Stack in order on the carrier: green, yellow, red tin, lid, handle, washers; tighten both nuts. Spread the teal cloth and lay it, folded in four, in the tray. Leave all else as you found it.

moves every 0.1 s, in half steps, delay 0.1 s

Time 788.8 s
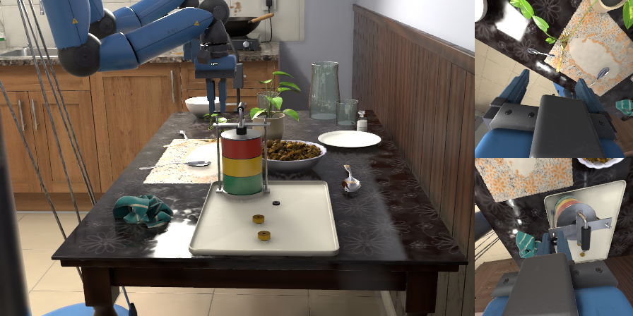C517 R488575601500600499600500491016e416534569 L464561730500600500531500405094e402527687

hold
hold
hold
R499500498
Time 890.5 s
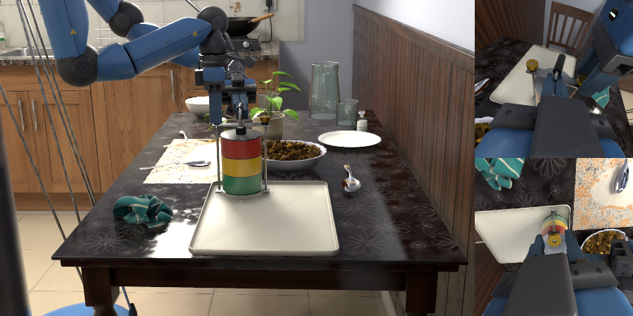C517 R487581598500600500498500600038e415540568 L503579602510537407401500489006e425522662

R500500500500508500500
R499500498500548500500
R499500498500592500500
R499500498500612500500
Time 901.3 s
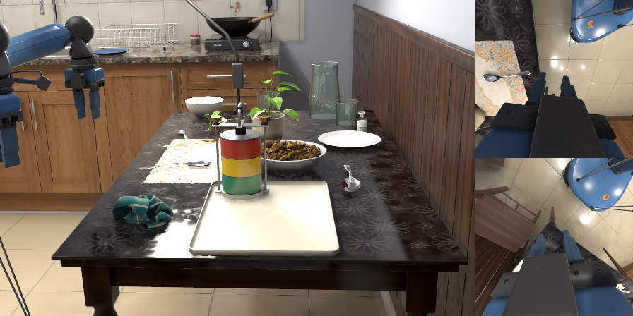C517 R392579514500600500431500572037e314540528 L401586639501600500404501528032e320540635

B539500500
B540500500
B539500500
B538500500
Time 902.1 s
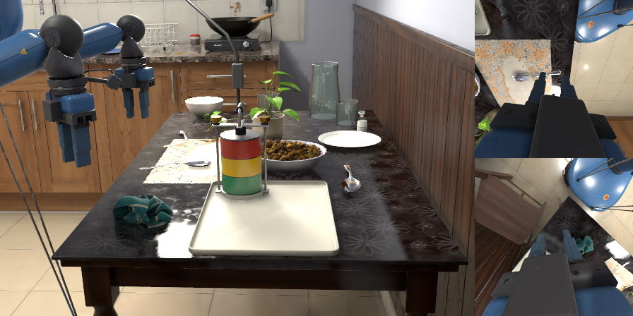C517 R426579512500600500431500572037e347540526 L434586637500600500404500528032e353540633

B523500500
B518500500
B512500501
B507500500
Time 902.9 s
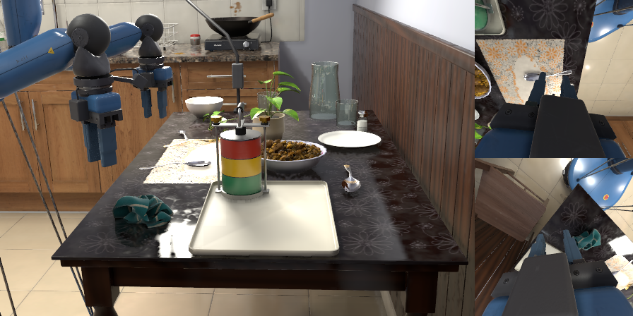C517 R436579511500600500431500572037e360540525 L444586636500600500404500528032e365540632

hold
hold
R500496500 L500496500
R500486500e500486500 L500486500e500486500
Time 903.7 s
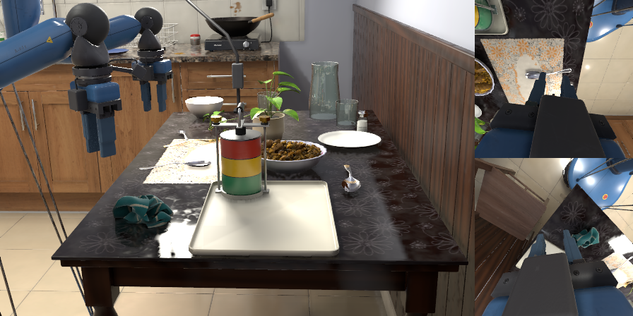C517 R436574511500600500431500572037e360536525 L444581636500600500404501528032e365536632

R500500500 L500500500
hold
hold
R500508516500478500492
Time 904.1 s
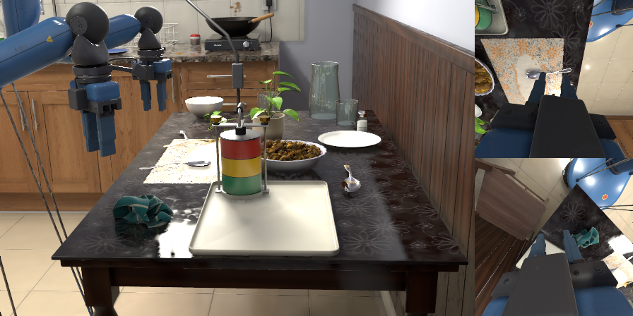C517 R436574511500600500431500572037e360535525 L444581636500600500404500528032e365535632

R501518533500454500500
R501526548500438500500
R503530554500428500500
R502532556500422500500
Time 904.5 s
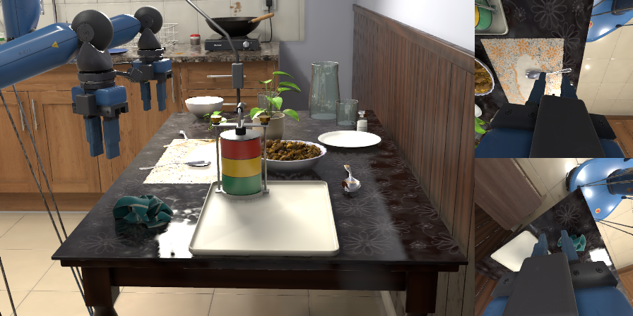C517 R436578519500600500410500543029e358535525 L444581636500600500404500528032e365535632

R503530554500422500500
R503528552502422499500
R502528553502422499500
R501534558500422500500
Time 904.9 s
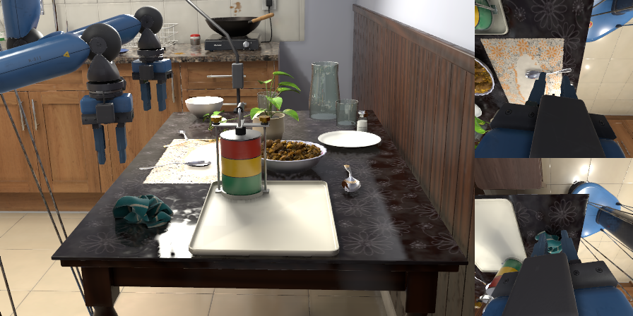C517 R437585531500600500401500484029e357535524 L444581636500600500404500528032e365535632

R503538567500422500500
R503536567501422502500
R504534564503424500500
R504536564502424499500
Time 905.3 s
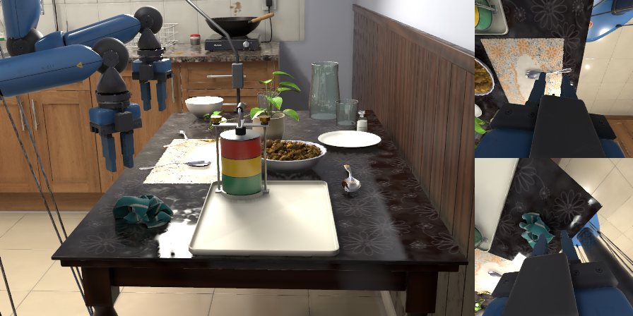C517 R437593545500600500428499431029e360535524 L444581636500600500404500528032e365535632

R502536566502422499500
R502536566500422500500
R502536566500422500500
R503532560501422502500
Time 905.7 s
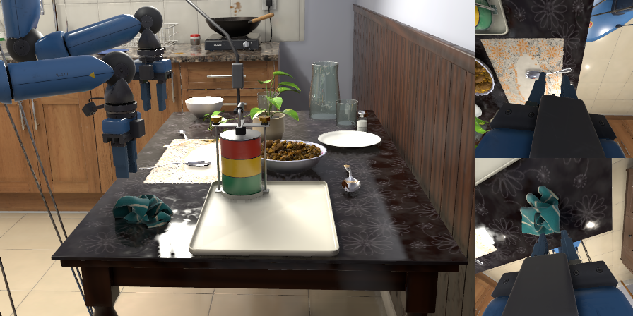C517 R437601559500600499479499402029e364535526 L444581636500600500404500528032e365535632

R503530554501422502500
R503528552502422499500
R502528553502422499500
R500530554500424500500
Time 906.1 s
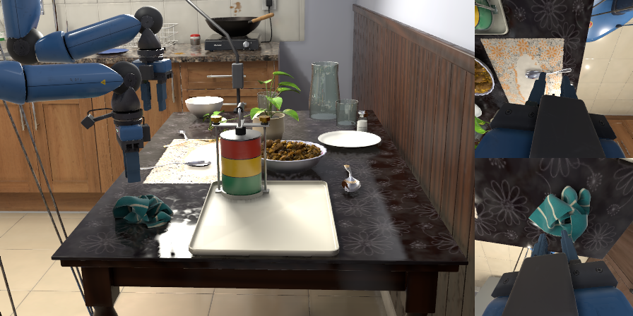C517 R438608572500600500538500407029e371535530 L444581636500600500404500528032e365535632

R502528553500428500500
R503522544501444502500
R503516532503460500500
R500508516502478499500
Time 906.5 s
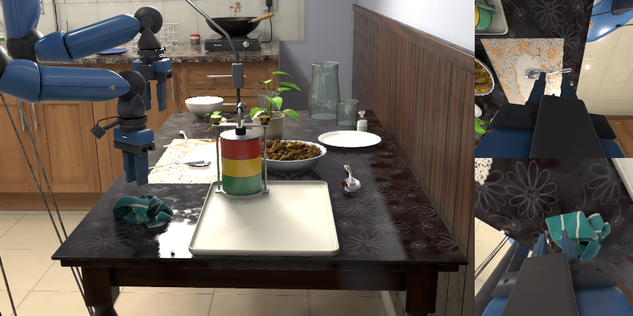C517 R438614582499600500576500435029e377533536 L444581636500600500404500528032e365535632

hold
L499498498
hold
R500504500
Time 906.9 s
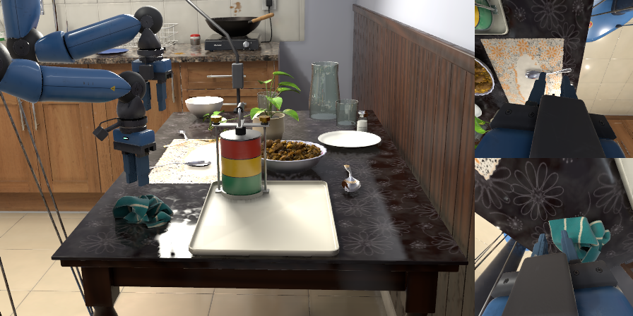C517 R438615583500600500580500440029e377533537 L444581636500600500404500528032e365535632

R502524499
R502544499
R500546500
R500540500
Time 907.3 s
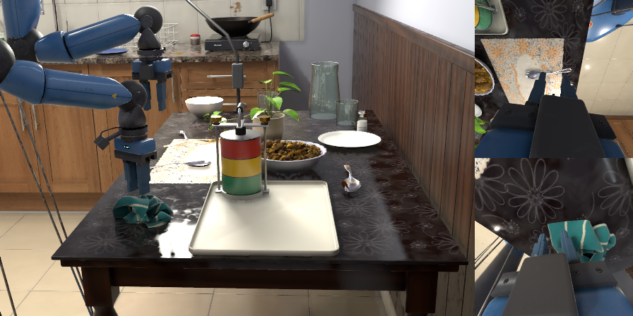C517 R438621583500600500580500440029e379533538 L444581636500600500404500528032e365535632

R500534500
R500530500
R500518500
hold
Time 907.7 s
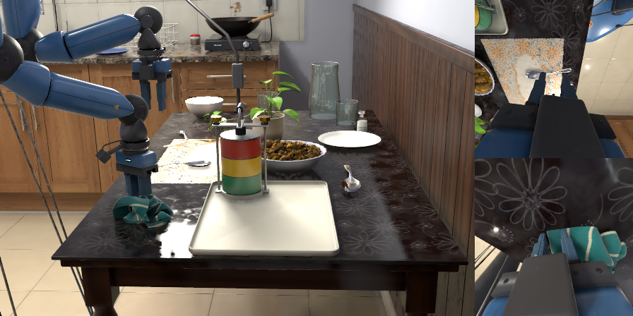C517 R439628583500600500580500440029e382531540 L444581636500600500404500528032e365535632

hold
hold
R499502498498500501492
hold
R497502500501500502492
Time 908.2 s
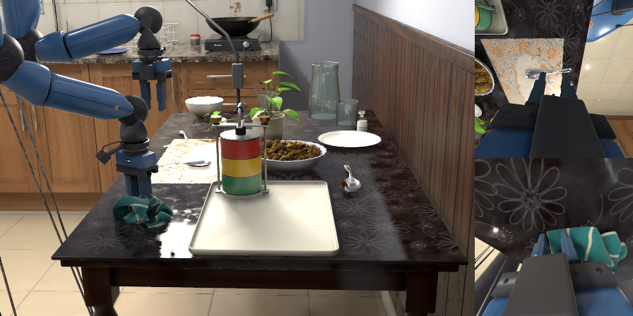C517 R439628583500600500580499440029e383531541 L444581636500600500404500528032e365535632

R497502500501500502492
R499502498500500500492
R499502498500500500492
R497502500500500500494
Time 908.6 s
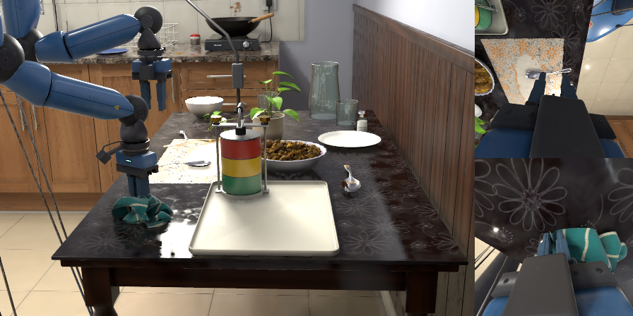C517 R439628583500600500580500440014e383531541 L444581636500600500404500528032e365535632

R497502500498500501496
R497502500500500503497
hold
R499502498500500500500
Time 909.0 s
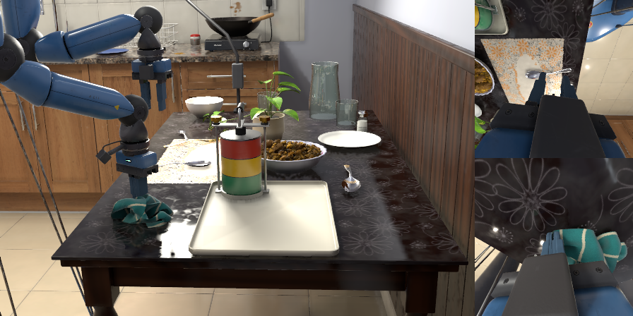C517 R439628583500600500580500440002e383531541 L444581636500600500404500528032e365535632

R500484497502504496497
R502454496505514493500
R506422495507522489500
R508400494509526485500
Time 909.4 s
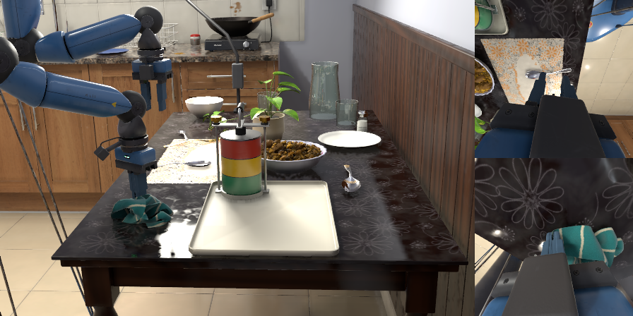C517 R439624583503600502577499436002e379533538 L444581636500600500404500528032e365535632

R509390492509530482500
R514390491509532482500
R516390492507530484500
R517390489505530483500
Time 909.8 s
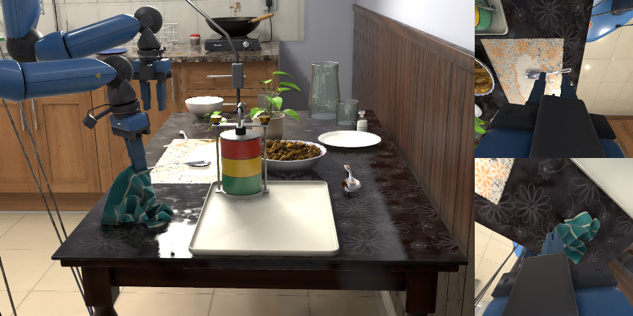C517 R441601581516598507561495421002e368535530 L444581636500600500404500528032e365535632

R521390488505530483500
R521390485503530482500
R524388485502530480500
R526388484504532479500
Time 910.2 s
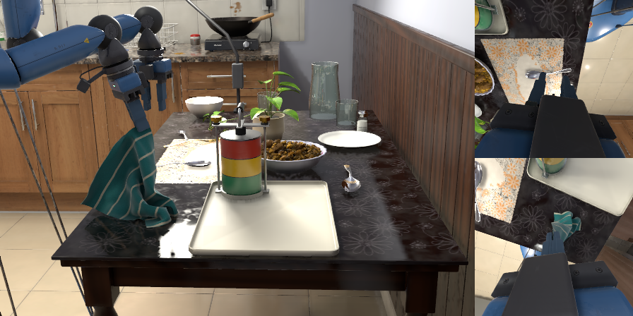C517 R445577579530595505542492410002e365535527 L444581636500600500404500528032e365535632

R527392483501538476500
R530398480497546471500
R527412483496546473500
R521432488497536477500
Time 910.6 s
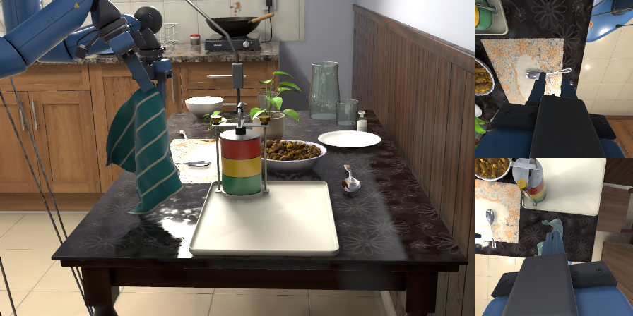C517 R451554575547588495513488402002e368535530 L444581636500600500404500528032e365535632

R512458493497522484500
R505482496498510494500
hold
hold
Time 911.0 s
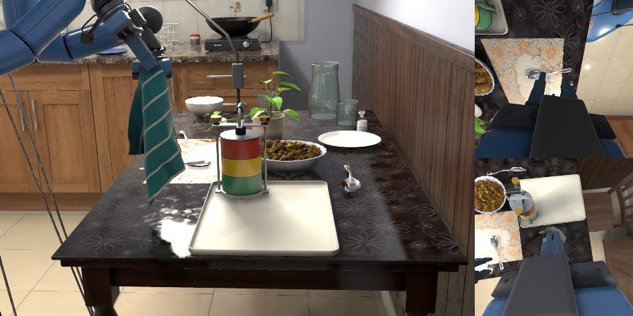C517 R454544573555582484493485401002e371534534 L444581636500600500404500528032e365535632

hold
hold
hold
hold
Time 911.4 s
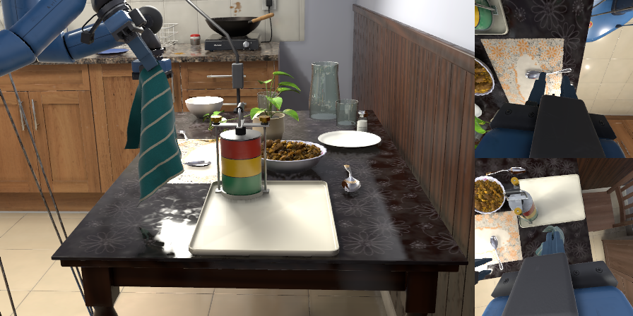C517 R454544573555582484493485401002e372534534 L444581636500600500404500528032e365535632

hold
hold
hold
hold
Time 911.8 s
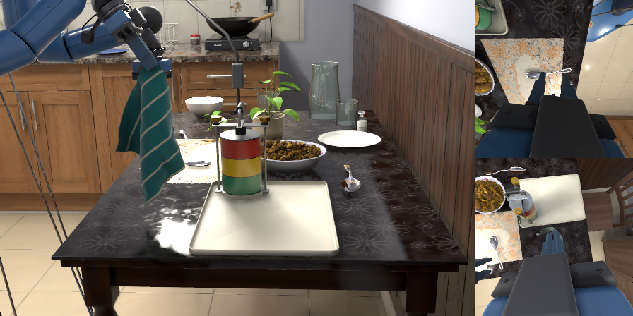C517 R454544573555582484493485401002e372534534 L444581636500600500404500528032e365535632

hold
hold
hold
hold
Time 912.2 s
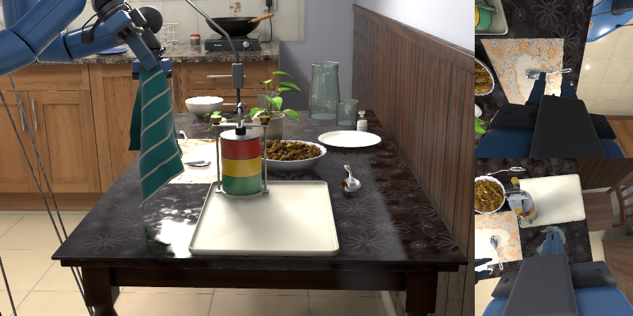C517 R454544573555582484493485401002e372534534 L444581636500600500404500528032e365535632

hold
hold
hold
hold
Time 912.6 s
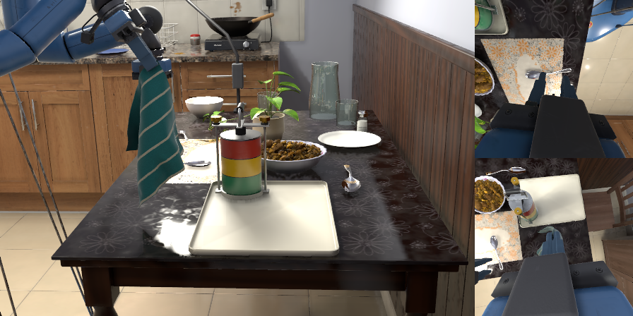C517 R454544573555582484493485401002e372534534 L444581636500600500404500528032e365535632

hold
R498524488511512504500 L500500500500500500497
R497550474522526508500
R498568463530536512500
